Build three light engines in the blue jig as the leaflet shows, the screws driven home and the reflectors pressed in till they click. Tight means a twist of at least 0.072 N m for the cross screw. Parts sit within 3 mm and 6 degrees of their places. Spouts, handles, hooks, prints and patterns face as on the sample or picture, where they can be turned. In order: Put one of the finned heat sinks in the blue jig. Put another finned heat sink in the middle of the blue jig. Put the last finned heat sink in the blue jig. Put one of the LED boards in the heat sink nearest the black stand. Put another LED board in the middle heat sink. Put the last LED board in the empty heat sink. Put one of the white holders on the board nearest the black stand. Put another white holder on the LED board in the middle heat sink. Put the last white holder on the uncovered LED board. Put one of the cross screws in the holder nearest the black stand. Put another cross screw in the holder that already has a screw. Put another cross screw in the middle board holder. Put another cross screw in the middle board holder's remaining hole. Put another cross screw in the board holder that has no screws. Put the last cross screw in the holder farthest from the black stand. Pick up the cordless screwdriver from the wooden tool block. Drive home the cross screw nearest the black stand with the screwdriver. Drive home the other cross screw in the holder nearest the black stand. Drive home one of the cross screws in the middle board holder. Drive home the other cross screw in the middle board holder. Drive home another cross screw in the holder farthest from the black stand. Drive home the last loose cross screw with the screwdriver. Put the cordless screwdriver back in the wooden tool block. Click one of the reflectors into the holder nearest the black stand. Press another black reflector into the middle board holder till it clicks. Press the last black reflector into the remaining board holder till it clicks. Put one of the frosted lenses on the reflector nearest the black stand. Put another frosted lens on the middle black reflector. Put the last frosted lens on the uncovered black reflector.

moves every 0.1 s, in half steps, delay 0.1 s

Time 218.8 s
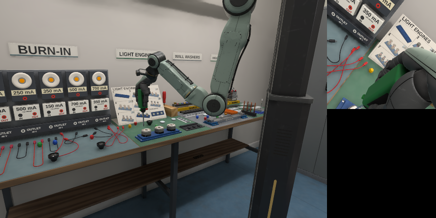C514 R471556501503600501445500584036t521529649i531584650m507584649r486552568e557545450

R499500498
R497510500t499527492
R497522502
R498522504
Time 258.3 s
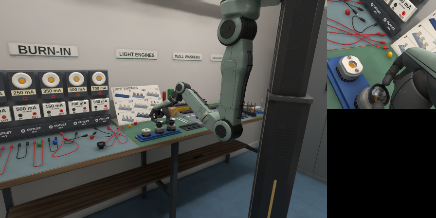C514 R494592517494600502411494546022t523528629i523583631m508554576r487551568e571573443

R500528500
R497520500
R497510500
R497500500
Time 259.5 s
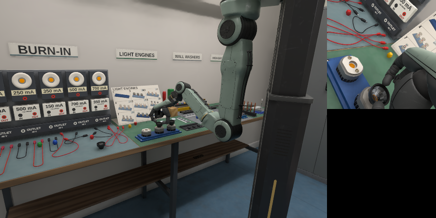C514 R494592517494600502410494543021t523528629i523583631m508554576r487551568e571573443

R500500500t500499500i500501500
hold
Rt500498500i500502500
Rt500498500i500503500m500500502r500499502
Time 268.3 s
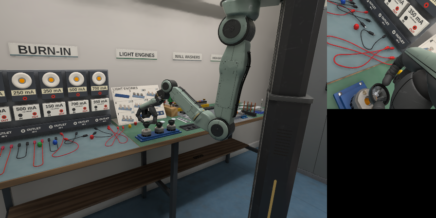C514 R475589506497600501411497545021t522528629i523583631m508554576r487551568e566573448

R501518494t503516494i503484493
R500518497
R500518500
R500520500t502516495
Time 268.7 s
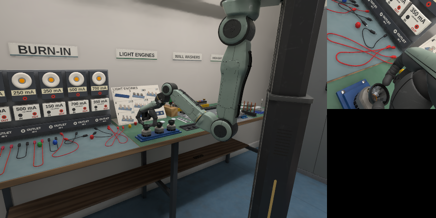C514 R475592505496600503411495545021t523528629i523583631m508554576r487551568e568573446

R500526500
R500530500
R500522500
R499510498
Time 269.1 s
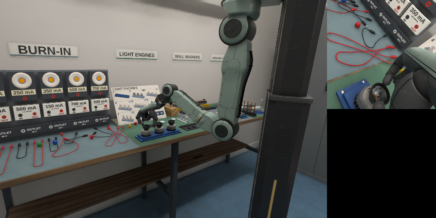C514 R475593505494600504411493545022t523528628i523584630m508554576r487551568e569573445

R499500498
R502494499
R502492499
Rt501516494i503484494
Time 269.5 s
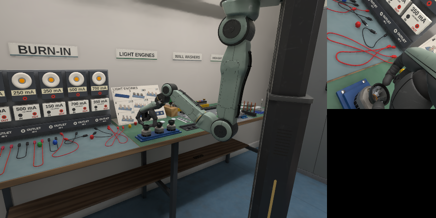C514 R475593505496600503411495545021t523528629i523583630m508554576r487551568e568573446

hold
hold
hold
hold
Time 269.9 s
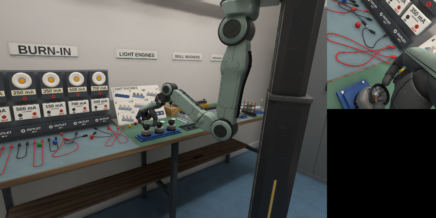C514 R475592505496600503411495545021t522528630i523583631m508554576r487551568e568573446

hold
hold
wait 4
R500502500500502500500
R500506500t502513495i501488495
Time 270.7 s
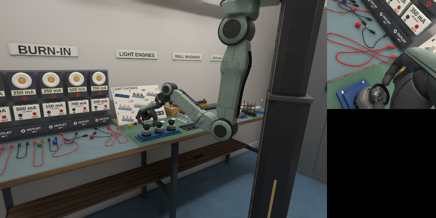C514 R475592505496600503411495545021t522528630i523583631m508554576r487551568e568573446

R500504500500502500500t501504499i501496499
Rt500499500i501500500
Ri500501500
Rt500498500
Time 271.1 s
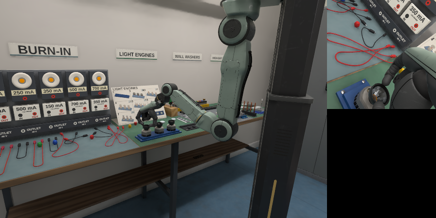C514 R475592505496600503412495547021t522528629i524583631m508554576r487551568e568573446

Ri500502500
Rt500497500i500503500
Rt500499500i500503500
Rm500499503r500499503
Ri499501500m500498508r500499506
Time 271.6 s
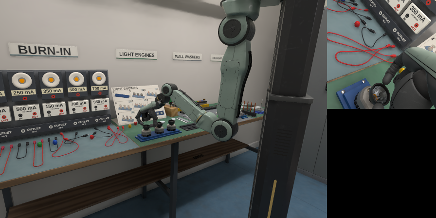C514 R475593505496600503412495546026t522525629i523587631m508554576r487551568e569573445

R500500500i499500499m500498509r500499506
Rm500500507r500499506
Rm500501506r500499506
Rt501501499r500499505
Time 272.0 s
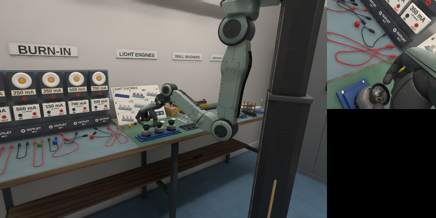C514 R475593505496600503412495546025t522525629i522587630m508552586r487550576e569573445

hold
Rm500500501r500499501
R500500497
hold
hold
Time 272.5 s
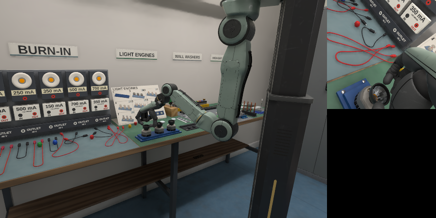C514 R475593505496600503412495546024t523526628i522587630m508552589r487548580e569573445

hold
R503488508
R508478519
R520478542500502500500i500499500
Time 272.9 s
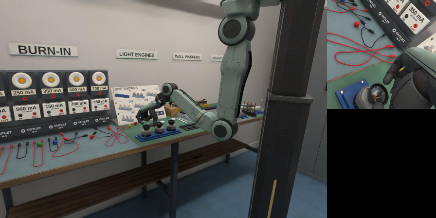C514 R476591506496600503412495546024t523526628i522587630m508552589r487548580e568573446

R532482563498504501500
R541488579499504498500
R543492589499504498500
R545496591500504500500
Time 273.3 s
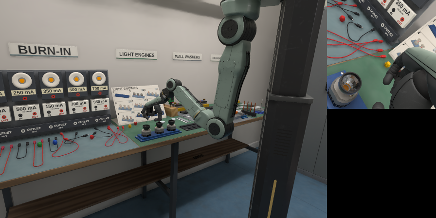C514 R483588520496600502413495549024t523526628i522586630m508552589r487548580e565572450

R546496590502506499500
R546498590
R545502591500504497500
R545504591500506500500
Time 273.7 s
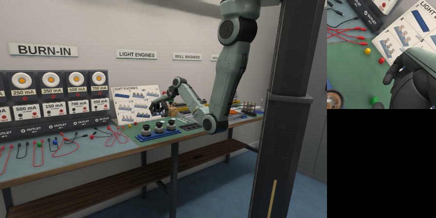C514 R493587540496600502414495551024t523526628i522586630m508552589r487548580e561571459

R545506591500506500500
R546506590502504499500
R545508588502504499500
R545512588502506499500
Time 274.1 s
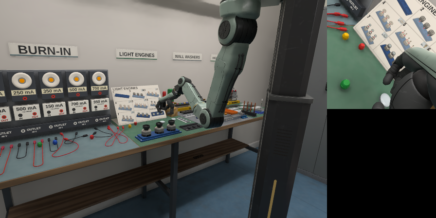C514 R503588560496600502416496554024t523526628i522586630m508552589r487548580e560568472

R543514589
R543518589502504499500
R545520588502506499500
R542526583
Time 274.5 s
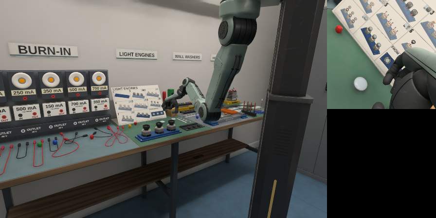C514 R513592580497600501418496557024t523526628i522586630m508552589r487548580e561564485

R539530576502504499500
R530528560502504499500
R519524541502504499500
R508514519
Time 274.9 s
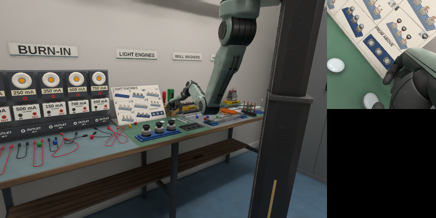C514 R521598595497600501419497559024t523526628i522586630m508552589r487548580e562558496

hold
hold
hold
R497518495
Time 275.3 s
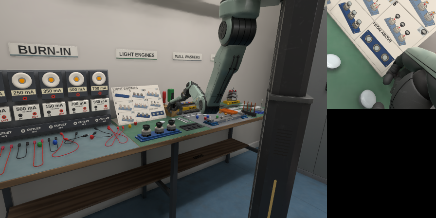C514 R521599597497600502420497560024t523526628i522586630m508552589r487548580e563557498

R495536493
R494538492503500500500
R494530495
R497524495
